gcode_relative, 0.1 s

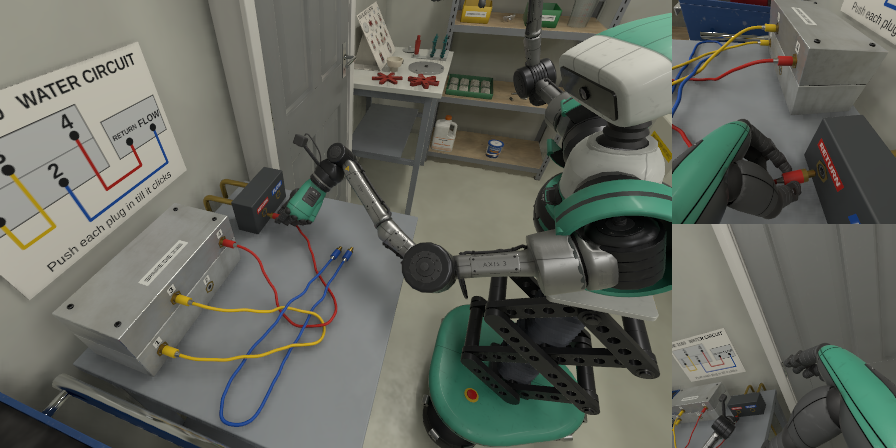R 446 -248 470, 24 82 -52, 97 -16 18, 96, tips 15 -12 123, 21 106 124, 4 106 125, -13 107 122, -28 104 102. L 722 203 42, 68 0 -73, 15 -98 14, 3, tips 18 -34 124, 16 -59 126, 7 -45 63, -10 -43 55, -22 -42 50. Base. Camera 325 718 603, 31 -66 -68, -91 -41 -1

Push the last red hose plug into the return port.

T2 G91 G1 X1.6 Y0.0 Z0.6 A0.0 B0.0 C0.0 S0.0
